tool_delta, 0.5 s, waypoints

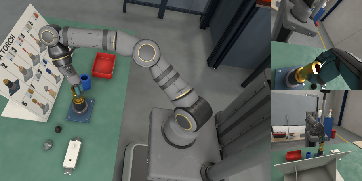R -149 651 432, 0 100 -1, 57 0 -82, 33, tips 13 16 104, 18 61 105, 3 62 105. Base. Camera 815, 10 82 56, 99 -12 0

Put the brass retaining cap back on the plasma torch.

R500500521501500480485t502518496i499488497m501494498 B500500500
